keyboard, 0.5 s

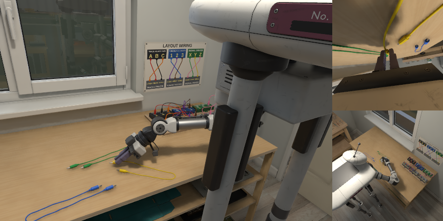R -159 585 758, -72 65 -24, 32 0 -95, 11. Base. Camera 616, 3 41 91, 100 -7 0

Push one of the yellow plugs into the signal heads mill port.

> d89 r53 w47 i5 q6 l12 x11
